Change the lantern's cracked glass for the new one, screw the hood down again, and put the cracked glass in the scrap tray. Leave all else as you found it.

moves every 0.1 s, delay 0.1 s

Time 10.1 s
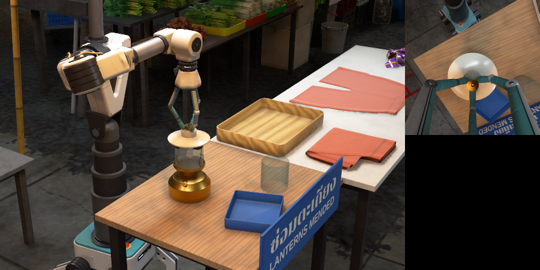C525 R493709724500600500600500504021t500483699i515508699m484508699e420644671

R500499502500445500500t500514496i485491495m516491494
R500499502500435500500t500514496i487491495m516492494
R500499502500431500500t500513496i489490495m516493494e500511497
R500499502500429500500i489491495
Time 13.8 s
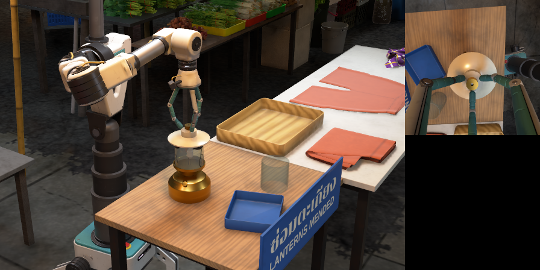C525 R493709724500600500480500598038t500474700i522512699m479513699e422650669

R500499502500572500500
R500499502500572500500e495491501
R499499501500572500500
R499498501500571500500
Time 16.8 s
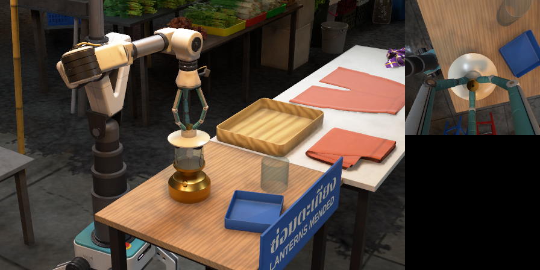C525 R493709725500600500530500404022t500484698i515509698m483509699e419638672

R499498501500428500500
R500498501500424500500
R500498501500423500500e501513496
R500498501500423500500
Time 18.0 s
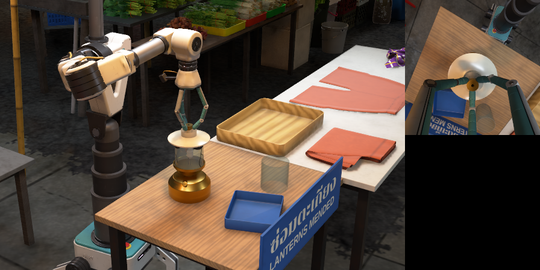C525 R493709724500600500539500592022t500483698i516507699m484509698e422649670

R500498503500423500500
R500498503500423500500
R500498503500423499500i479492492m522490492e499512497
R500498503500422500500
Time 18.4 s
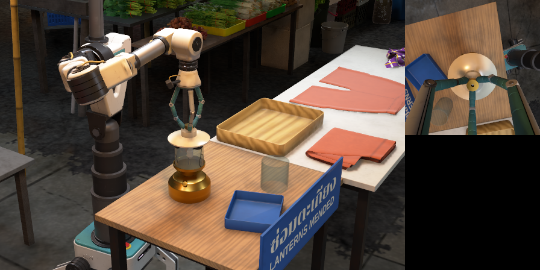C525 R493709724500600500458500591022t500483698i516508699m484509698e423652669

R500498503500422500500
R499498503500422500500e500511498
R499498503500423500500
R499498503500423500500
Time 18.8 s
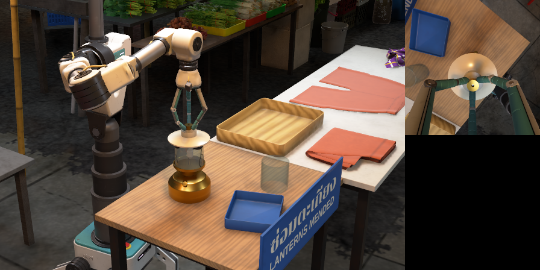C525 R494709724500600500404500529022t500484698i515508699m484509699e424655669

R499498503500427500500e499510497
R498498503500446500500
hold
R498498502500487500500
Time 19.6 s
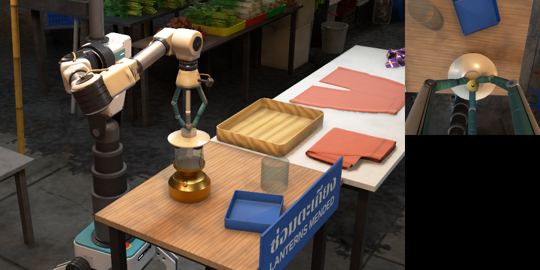C525 R494709724500600500412500453022t500484699i515508699m484509699e425657669

Rt500504499i495498499m506497499
R498498502500504500500t500500499i501500500m499500500
R498498502500524500500t500499500i501501500m499501500
R499499502500546500500t500499500i501501500m498501500
R499499502500564500500t500499500i501501500m498501500e495491500
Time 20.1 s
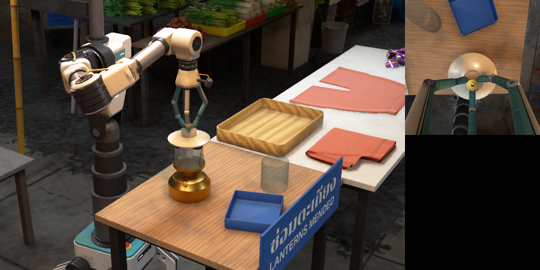C525 R493709724500600500405500470027t500481699i518509699m482510699e424657669

R500499502500572500500t500495500i503502500m496502500
R500499501500575500500t500494500i503503500m497502500
R499499502500577500500i503502500
R499499501500577500500m499501500e494491500
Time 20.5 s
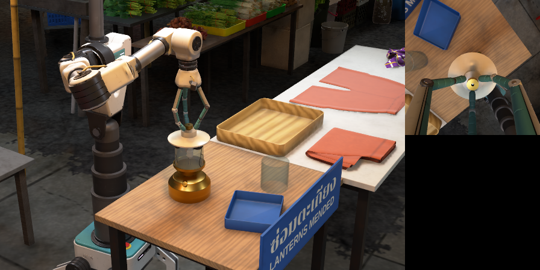C525 R493709724500600500412500547036t500475699i521512699m479512699e423654669

R499499501500577500500
R500498502500577500500
R500499502500577500500e493489500
R500499502500577500500i500501500
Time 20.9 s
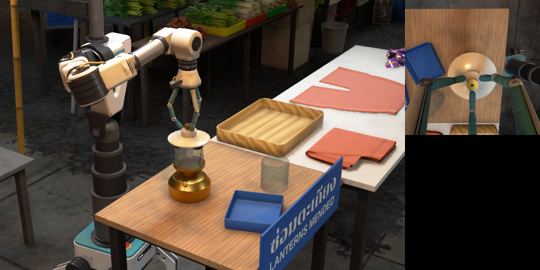C525 R493709724500600500476500597037t500475699i522512699m478512699e422651669

R499499501500576500500
R499498502500576500500
R499499501500576500500e494490501
R500499501500577500500
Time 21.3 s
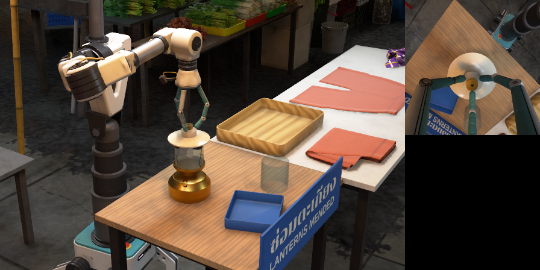C525 R493709724500600500556500583038t500475699i522513699m478512699e421647670

R500499502500577500500
R500498502500577500500e495491501
R499499502500577500500
R500498502500577500500e494488502
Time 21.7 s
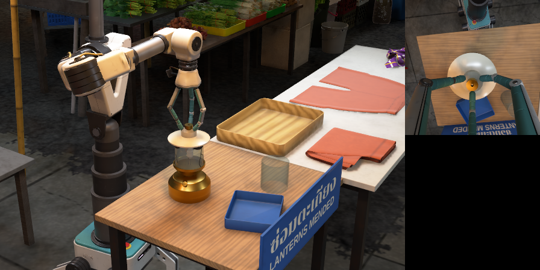C525 R493709724500600500599500514038t500475699i522513699m478512699e420644671

R499499501500577500500
R500498501500577500500
R499499501500576500500e494490502
R499499502500576500500
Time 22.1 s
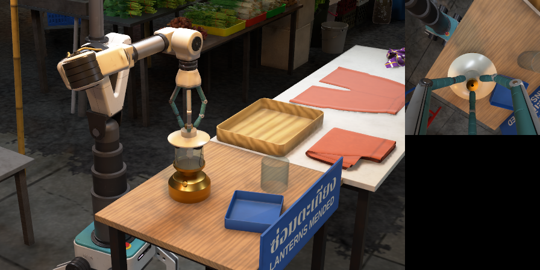C525 R493709724500600500577500436038t500475699i522513699m478512699e419640671

R499499502500576500500
R499499502500577500500e494488503
R500499501500573500500
R500498501499554500500
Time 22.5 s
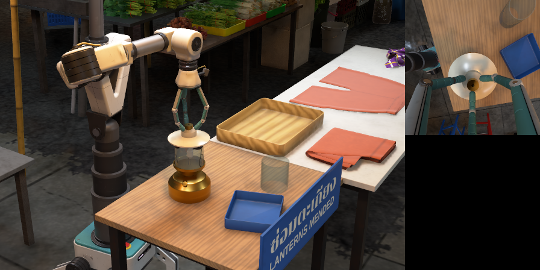C525 R493709724500600500506500400038t500475699i522513699m478512699e418636673

hold
R499499502500513500500
hold
hold
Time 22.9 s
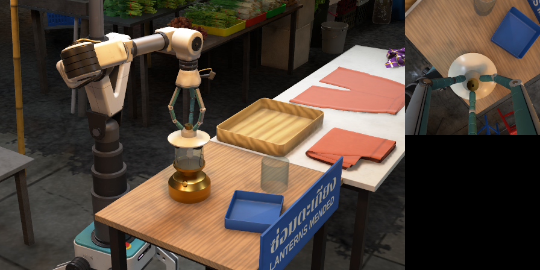C525 R493709724500600500479500402038t500475699i522513699m478512699e418634673

hold
Rt500502500i498498500m502499500
Rt500504500i496497500m504498500
hold
R500499501499499500500t500504500i496498500m504498500
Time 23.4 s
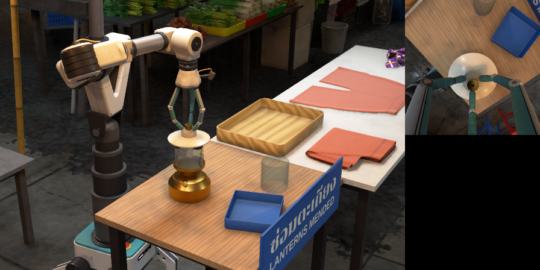C525 R493709724500600501478501402031t500478699i519511699m481511699e418635673

Rt500499500i499500500m501500500
R500499501499495500500t500504499i493496498m506496498
R499499501500477500500t500511497i486492495m514492495
R499498502500454500500t500517495i479488492m521488492e499509496
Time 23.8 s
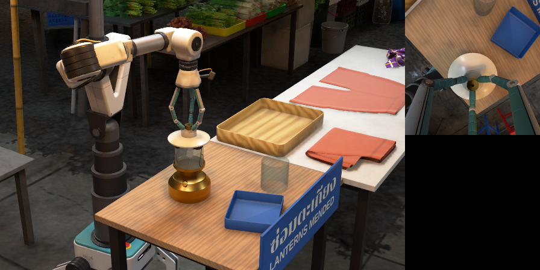C525 R493709724500600500481500402024t500481698i516509699m483509699e418635673

R499498502500436500500t500515495i479487491m522489491
R499498502500428500500m521489492
R500498502500425500500e500512495
R500498502500424500500
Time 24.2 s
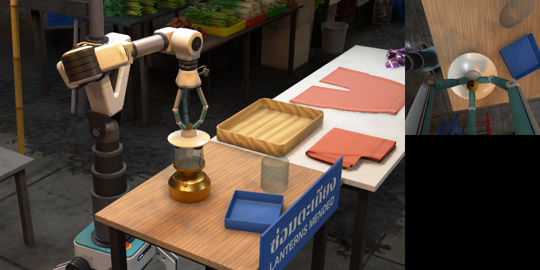C525 R493709724500600500545500411022t500483698i515509699m484508699e419639672

R500498502500423500500m521490492
R499498501500423500500
R500498501500423500500e500513496
R500498501500424500500
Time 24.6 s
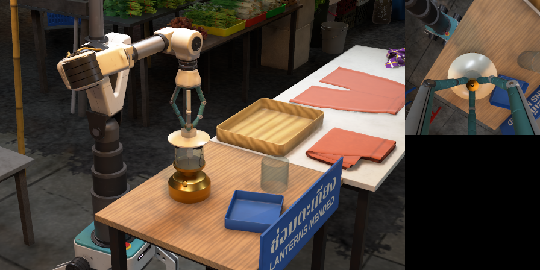C525 R493709724500600500596500473021t500483698i514509699m484508699e420642671

R500498502500424500500
R500498502500424500500e502513497
R500498502500423500500
R500498502500423500500e501512497
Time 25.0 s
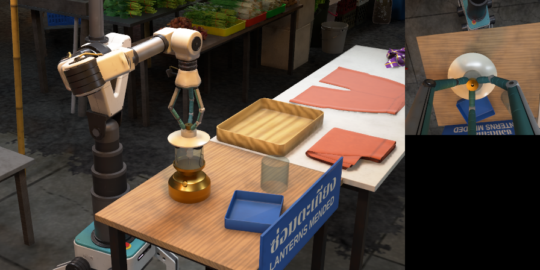C525 R493709724500600500585500553021t500483698i515509699m484508699e421646670

R500498502500423500500
R500498502500423500500i480488492m522491492e501510498
R500498502500423500500
R500498502500423500500
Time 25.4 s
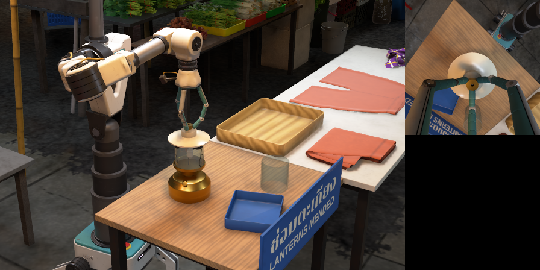C525 R493709724500600500518500598021t500483698i515508699m485508699e422649669

R499498502500424500500e501511498
R499498502500424500500
R499498502500424500500
R499498502500423499500e500511498
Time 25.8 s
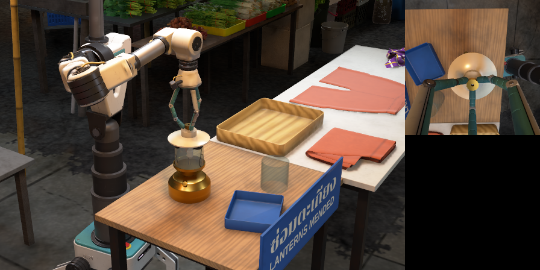C525 R493709724500600500440499580021t500483698i515508699m485508699e423653669

R499498502500423499500
R499498502500423499500
R499498502500423500500e501510497
R500498502500427500500
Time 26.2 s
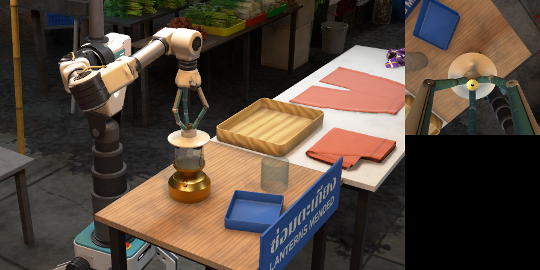C525 R493708724500600500400500509021t500483698i515508699m485508699e424656669

R499498502499447500500
R499498502500469500500
hold
hold
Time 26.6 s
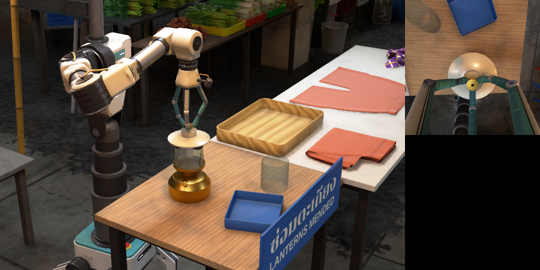C525 R493708724500600500411500455021t500483698i515508699m485509699e425658669

hold
Ri478489491m520490492
Rt500510497i483492494m515492494
Rt500504499i494497498m505497498
R499498502499504500500t500499500i501500500m500501500
R499499502499523500500t500499500m499501500
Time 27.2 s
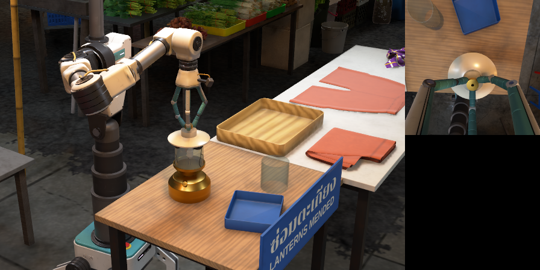C525 R493708724500600500412500453023t500482698i516509699m485509699e425658669

R500499502499546500500t500498500i501501500m499501500
R500499501500564500500t500498500i501501500m498501500
R500499501500572499500t500496500i503502500m497501500e491489499
R499499501500575499500t500498500i502502500
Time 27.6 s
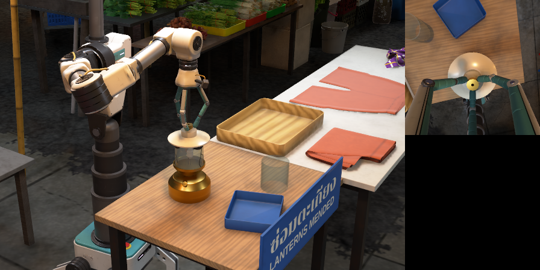C525 R493708724500600500400500498028t500479698i518510699m483510699e424656669

R499498502500576500500t500498500i503502500m497502500
R499499502500577500500i502502500e493489500
R500499501500577500500t500498501m498501500
R500499501500577500500t500498501
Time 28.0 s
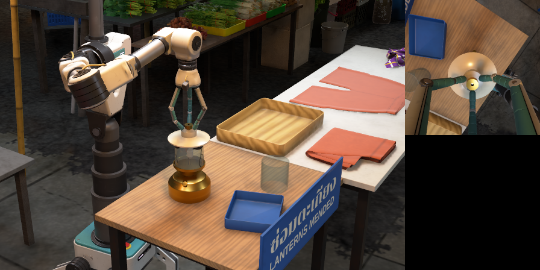C525 R493708724500600500431500572035t500477698i522512699m479512699e422652669

R499498502500576500500m499500501
R499498502500576500500e495490501
R500499502500576500500
R500499502500577500500
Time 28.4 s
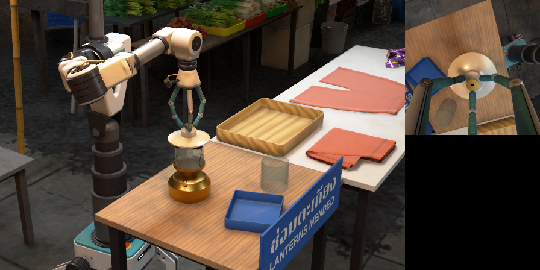C525 R493708724500600500507500600037t500475699i522513699m478513700e422649669

R499499501500577500500e494490501
R499499501500577500500
R499498501500577500500
R499498502500576500500e494490501
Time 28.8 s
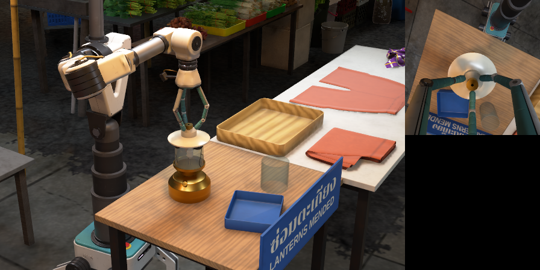C525 R493708724500600500579500562037t500475699i522513699m478512700e421645670

R500499501500576500500
R500499502500576500500e494488502
R500499502500577500500
R499498501500577500500
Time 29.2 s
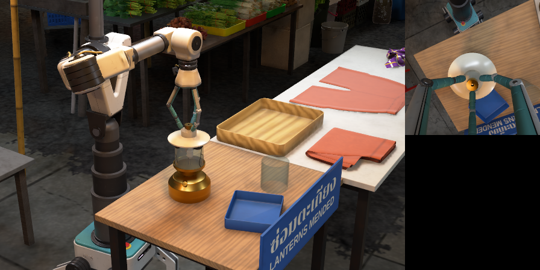C525 R493708724500600500599500484037t500475699i522513699m478512700e420641671

R499498501500577500500e494490502
R499499501500576500500
R500499502500576500500
R500499502500576500500e494488503
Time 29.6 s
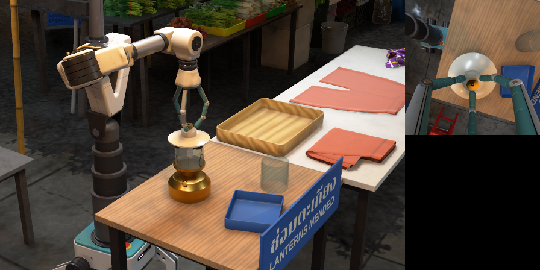C525 R493708724500600500554500416037t500475699i522513699m478512700e419638672

R500499502500573500500
R499499501499554500500
R499499502
hold
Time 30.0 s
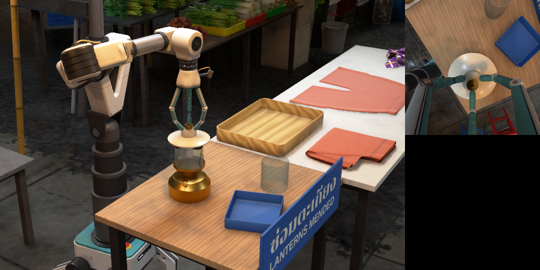C525 R493708724500600500485500401037t500475699i522513699m478512700e418635673

R500499502500504500500
hold
R499498501
Rt500502500i498499500m503498500
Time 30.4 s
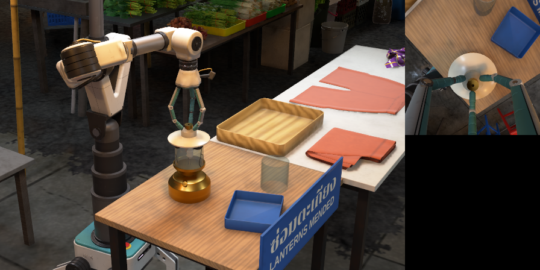C525 R493708724500600500479500402037t500475699i522513699m478512700e418634673

Rt500505500i496498500m505497500
Rm505497499
R500499502t500505500i496498500
Rt500502500m503498499
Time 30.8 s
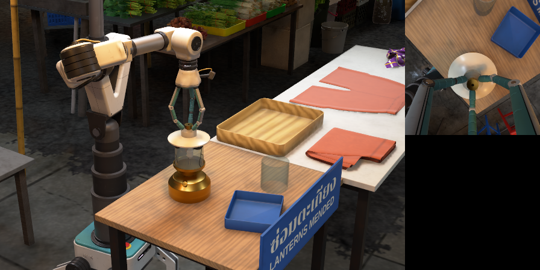C525 R493708724500600500479500402028t500480699i518511699m483510699e418634673

R500499502500499500500t500507498i491495497m510494497
R500499502500495500500t500511496i485491494m517491494
R500499502500476500500t500511496m516491494
R500499501500454499500e499510496
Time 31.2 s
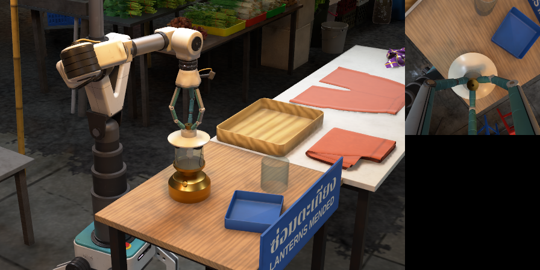C525 R493708724500600500486500401022t500483698i515510698m484509699e418635673

R499498501500437499500t500509497
R499498501500428499500m516492494
R500498502500425500500e501513495
R500498502500424500500
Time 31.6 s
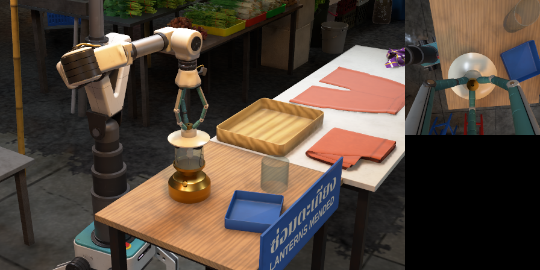C525 R493708724500600500554500416022t500483698i515510698m484508699e419639672

R500498502500424500500
R500498502500424500500i489491496m517493494e501513496
R500498502500423500500t500511496i487490495m519492493
R500498502500423500500
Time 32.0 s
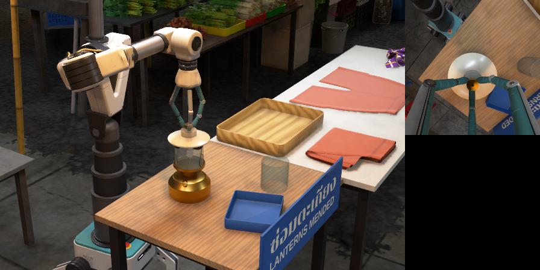C525 R493708724500600500599500483022t500483698i515509698m484508699e420642671

R499499502500423500500t500513496i485490494m520491493e499511496
R499498502500424500500t500514495i483489493m522490491
R499498502500424500500t500513496i485490494m520492493
R500498502500424500500t500510498i489492496m517493495
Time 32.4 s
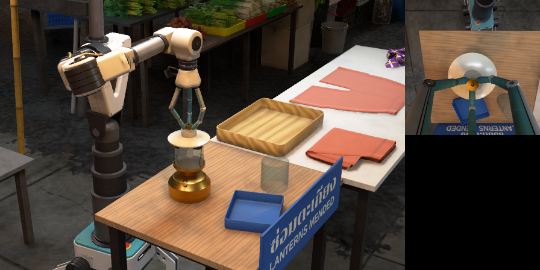C525 R493708724500600500579500561022t500483698i515509698m485508699e421646670

R499498502500423500500t500511497i487490495m519492493e501513497
R499498502500423500500t500510497i489492495m516493494
R499499502500423500500i488492496e500509498
R499499502500423500500t500511497i487492495m517493494
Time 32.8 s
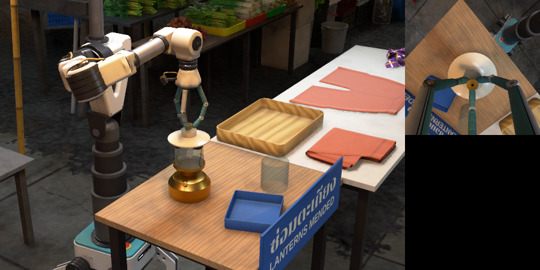C525 R493708724500600500508500600022t500482698i515509698m485508699e422649669

R499498502500424500500
R499498502500424500500t500510497i488492495m516493494
R499498502500424500500t500512496i486491494m518492493e501511498
R499499502500423500500t500510497i488492496m516493494
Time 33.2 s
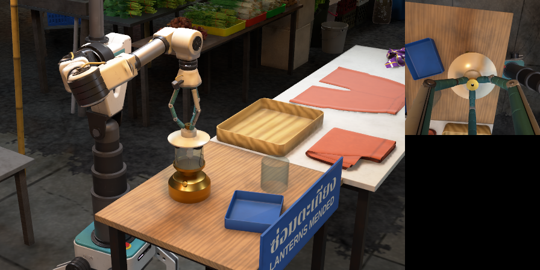C525 R493708724500600500432499573022t500482699i516509698m485508699e423653669

R499499502500423499500
R499498502500423499500e500510498
R499499501500423500500
R500498501500427500500
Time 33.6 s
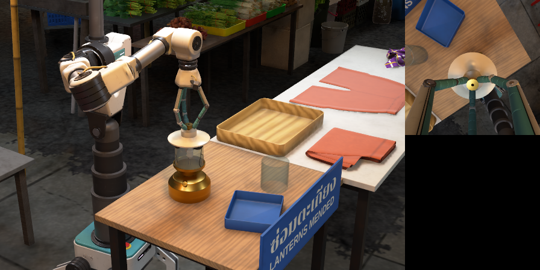C525 R493708724500600500400500499022t500482699i516509699m485508699e424656669

R500499501500447500500
R500498501500469500500
hold
hold
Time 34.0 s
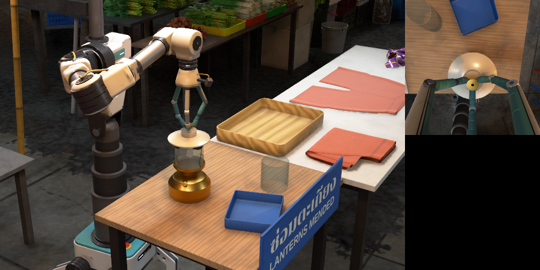C525 R493708724500600500411500454022t500483698i516509699m485508699e425658669

hold
hold
Rt500507498i490494497m512494496
R500499502500504500500t500502499i497498499m504498499
R500499502500523500500t500499500i501500500m499500500
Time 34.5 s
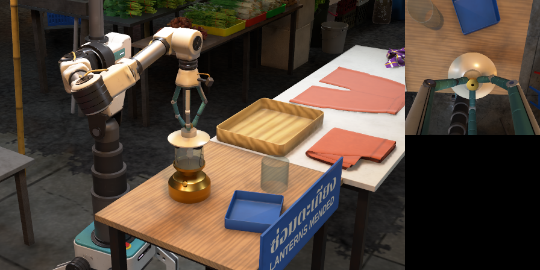C525 R493708724500600500411500454023t500482699i516509699m485509699e425658669

R500499502500545500500t500499500i501501500m499501500e495493500
R499499502499562500500t500498500i501501500m499500500
R499499501499570500500t500498500i501502500m498500500
R499498501499573500500t500496500i503502500m497501500e492490499
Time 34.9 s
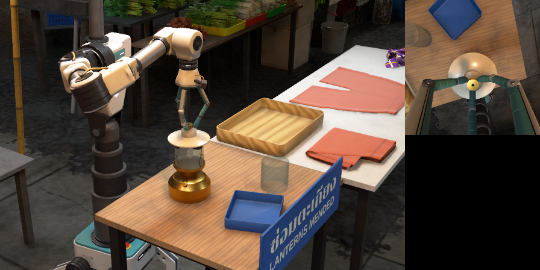C525 R493708724500600500400500507028t500480699i518510699m483510699e424655669

R499499501500574500500m496502500
R500498502500575500500t500497500m497502500
R499499502500575500500t500498501i501501500
R499499502500575500500i501501500m499501500e493490500
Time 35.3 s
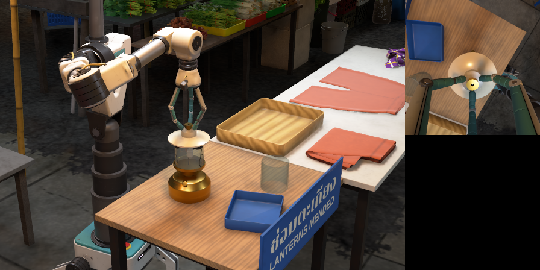C525 R493708724500600500436500577035t500476699i521512699m479512699e423652669

R499499502500574500500m499501500
R500499501500574500500
R500499501499574500500t500499500
R500499501500575500500e495491501
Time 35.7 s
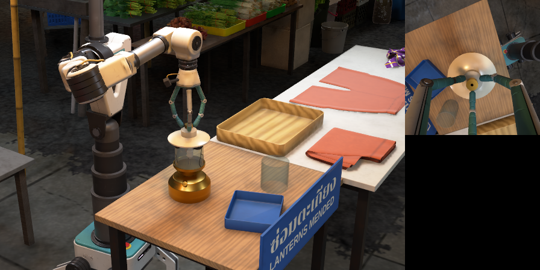C525 R493708724500600500512500599038t500475700i522513699m478513699e422649669

R500499502500575500500
R499498502500575500500
R499499502500575500500e495489502
R499499502500574500500
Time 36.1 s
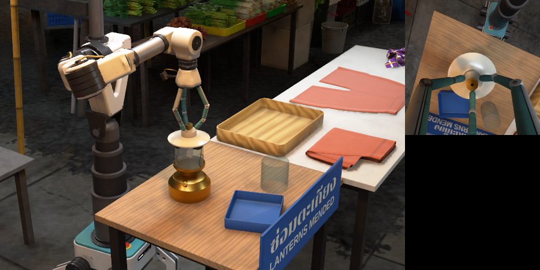C525 R493708724500600500580500560038t500474700i522513699m478513699e421646670

R500499501500574500500
R499498501500574500500e494489502
R499499501500575500500
R500498501500575500500
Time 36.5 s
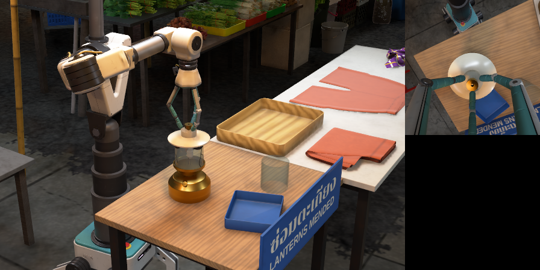C525 R493708724500600500599500483038t500474700i522513699m478513699e420642671

R499499502500575500500
R500499502500574500500e494489502
R499499502500574500500
R499498502499574500500
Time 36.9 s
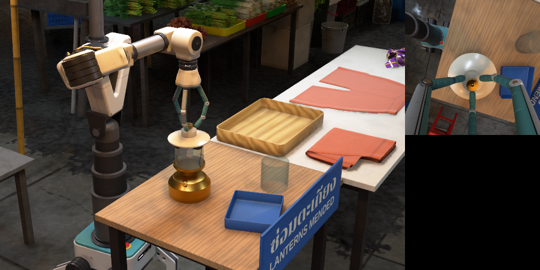C525 R493708724500600500556500417038t500474700i522513699m478513699e419638672

R499498502500571500500
R500499501500552500500
R500499501500531500500
hold
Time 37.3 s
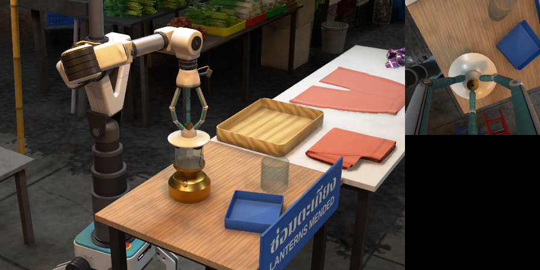C525 R493708724500600500496500400038t500474700i522513699m478513699e418636673

hold
hold
hold
Rt500503500i498499500m502499500
Rt500505500i496498500m504498500
